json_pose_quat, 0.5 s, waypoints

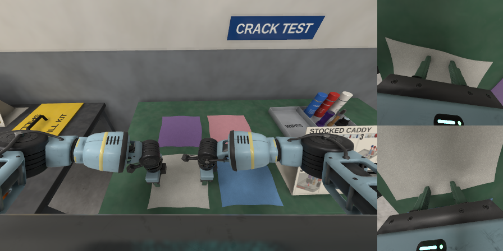R 381 -69 14, 0 0 -100, 100 1 0, 49. L 372 138 14, 0 1 -100, 100 1 0, 45. Base. Head 0 46. Camera 97 0 640, 70 0 -72, 0 -100 0
{"right": {"position": [0.381, -0.069, 0.014], "rotation": [0.001, 0.704, 0.711, 0.000], "gripper": 0.049}, "left": {"position": [0.372, 0.138, 0.014], "rotation": [0.004, -0.703, -0.711, -0.005], "gripper": 0.045}, "base": [0.000, 0.000, 0.000], "head": [0.002, 0.799]}

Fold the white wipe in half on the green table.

{"right": {"position": [0.381, -0.068, 0.010], "rotation": [0.004, 0.704, 0.711, 0.003], "gripper": 0.034}, "left": {"position": [0.373, 0.139, 0.011], "gripper": 0.033}, "head": [0.000, 0.799]}
